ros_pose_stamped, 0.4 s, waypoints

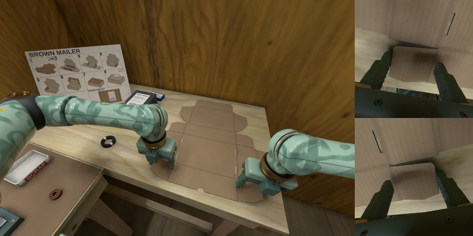R 387 -147 27, 2 7 -100, 0 -100 -7, 65. L 387 148 27, 0 -7 -100, 0 -100 7, 65. Base. Head 16 42. Camera 155 23 479, 71 20 -68, 28 -96 0
right_pose: {position: {x: 0.3866, y: -0.1471, z: 0.0269}, orientation: {x: -0.999, y: 0.002, z: -0.010, w: 0.034}}
right_gripper: {position: 0.0654}
left_pose: {position: {x: 0.3874, y: 0.1479, z: 0.0268}, orientation: {x: 0.999, y: -0.001, z: 0.000, w: 0.036}}
left_gripper: {position: 0.0650}
base: {forward: 0.0000, left: 0.0000, turn_left: 0.000}
head: {pan: 0.280, tilt: 0.741}

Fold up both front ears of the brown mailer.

right_pose: {position: {x: 0.3860, y: -0.1010, z: 0.0634}, orientation: {x: -0.997, y: 0.003, z: -0.009, w: 0.073}}
right_gripper: {position: 0.0640}
left_pose: {position: {x: 0.3860, y: 0.1028, z: 0.0627}, orientation: {x: 0.997, y: 0.001, z: 0.003, w: 0.076}}
left_gripper: {position: 0.0637}
base: {forward: -0.0002, left: -0.0001, turn_left: 0.000}
